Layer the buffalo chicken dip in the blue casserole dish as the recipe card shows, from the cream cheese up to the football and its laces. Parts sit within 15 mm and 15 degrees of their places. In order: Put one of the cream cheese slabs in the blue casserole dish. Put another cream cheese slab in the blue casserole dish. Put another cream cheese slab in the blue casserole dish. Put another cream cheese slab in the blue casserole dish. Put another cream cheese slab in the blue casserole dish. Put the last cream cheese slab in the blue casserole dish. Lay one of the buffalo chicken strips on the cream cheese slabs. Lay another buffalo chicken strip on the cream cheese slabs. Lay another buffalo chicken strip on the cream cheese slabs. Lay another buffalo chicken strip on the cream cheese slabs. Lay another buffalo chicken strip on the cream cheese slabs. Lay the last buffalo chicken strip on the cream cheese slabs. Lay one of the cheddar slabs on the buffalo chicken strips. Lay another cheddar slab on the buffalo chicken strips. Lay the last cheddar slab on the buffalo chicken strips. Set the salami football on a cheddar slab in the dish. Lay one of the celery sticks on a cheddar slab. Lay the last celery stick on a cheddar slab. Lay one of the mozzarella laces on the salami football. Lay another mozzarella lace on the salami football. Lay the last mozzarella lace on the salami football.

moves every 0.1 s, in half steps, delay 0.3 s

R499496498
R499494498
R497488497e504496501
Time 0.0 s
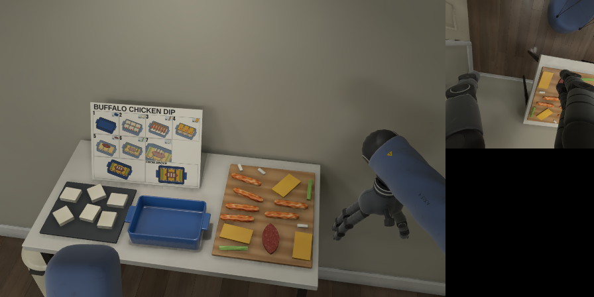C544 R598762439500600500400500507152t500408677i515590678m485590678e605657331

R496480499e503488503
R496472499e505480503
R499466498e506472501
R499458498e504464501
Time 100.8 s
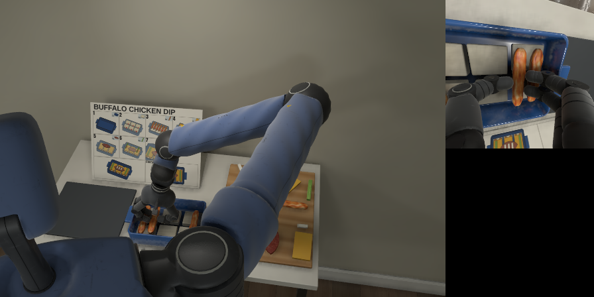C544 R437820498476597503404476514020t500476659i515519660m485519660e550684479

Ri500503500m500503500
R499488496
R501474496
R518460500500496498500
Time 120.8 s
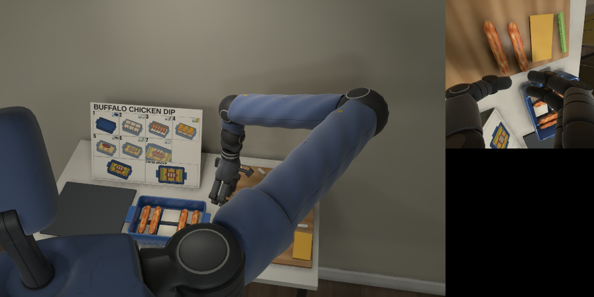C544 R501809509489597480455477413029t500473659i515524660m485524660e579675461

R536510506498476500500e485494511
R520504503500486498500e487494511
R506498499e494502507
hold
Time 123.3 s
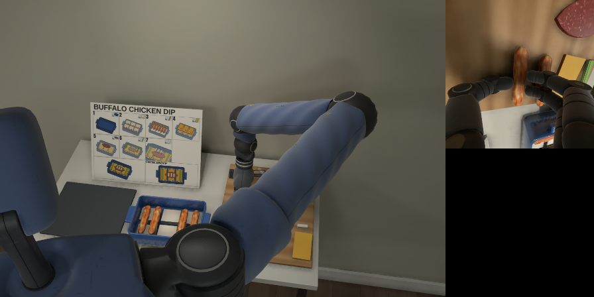C544 R514825512495597475483475405021t500477658i515521660m485521659e574680464

R465442490502520499500t500502499i500498499m500498499e510482492
R452450485502532499500t500502499i500497499m500497499e507484496
R444462485502536499500t500500501i500500501m500499501
R444474485502536499500t500503502i500497502m500497502
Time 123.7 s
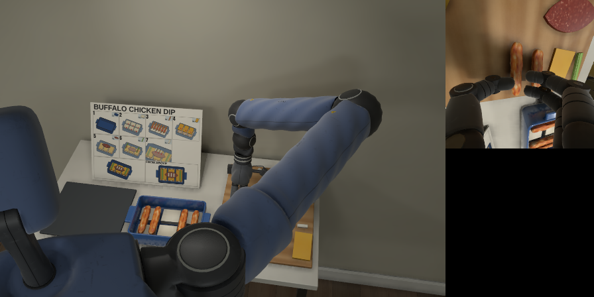C544 R512819512494597475479475405017t500480657i515519659m485519659e576677463

R444482485502536499500t500503502i500497502m500497502
R442486485502536500500t500504501i500496501m500495501
R446488485502534500500t500504500i500495500m500494500
R470492489t500504500i500494500m500494500
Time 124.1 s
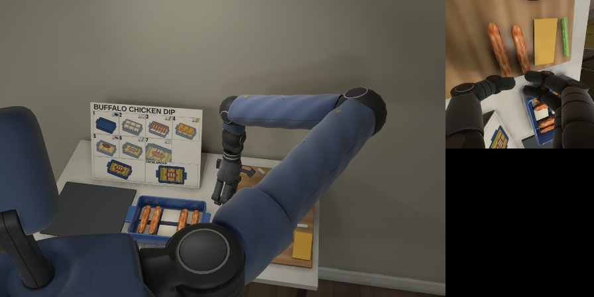C544 R501811509490597480455478413014t500481658i515518660m485517660e578675461

R491496494502504500500t500504500i500494500m500494500
Rt500504500i500494500m500495500
R500498498500500500500t500504499m500497499
Rt500500499i500499499
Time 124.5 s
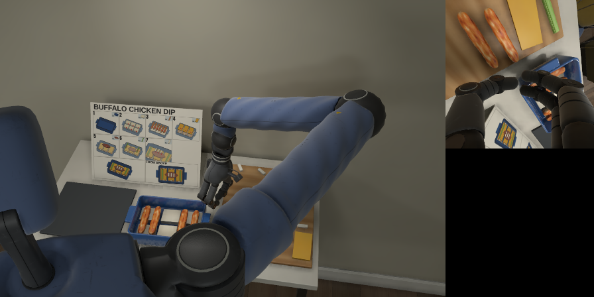C544 R490809507487598484437479425002t500486659i515511661m485510661e578677461

R499496498t500501498i500498498m500498498
R508490500500494500500t500497499i500503499m500503499
R518484502500488500500t500489501i500512501m500512501
R536488506498478501500t500483502i500518501m500518501
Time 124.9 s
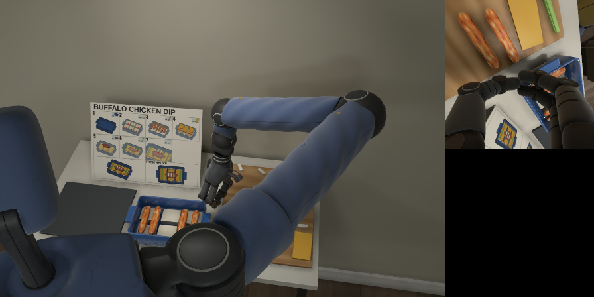C544 R491809507487598484437479425000t500489658i515507660m485506660e578677461

R551496510498468501500t500485502i500518501m500518501
R555502511498464501500t500491500
R555506513496464501500
R555510513496464501500t500499500e489496512
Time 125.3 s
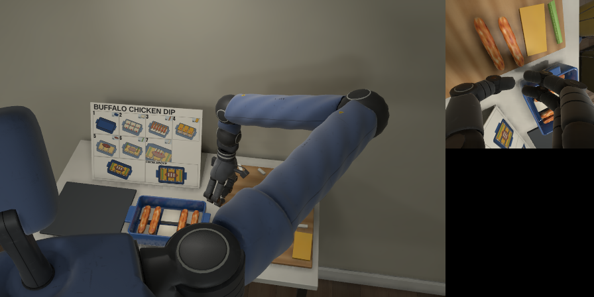C544 R497807508488598481448478418019t500477659i515519660m485518660e579676460

R553514510498466500500e489496512
R540518505498474500500e487502511
R524520503498484500500
R510514500
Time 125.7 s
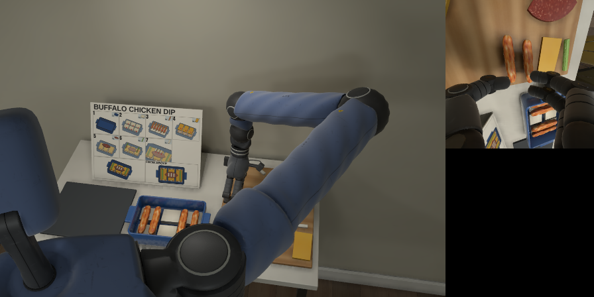C544 R510810511492597476473475407033t500471659i515527661m485527660e579674460

R500502498500498498500
R499496498
hold
R499498496
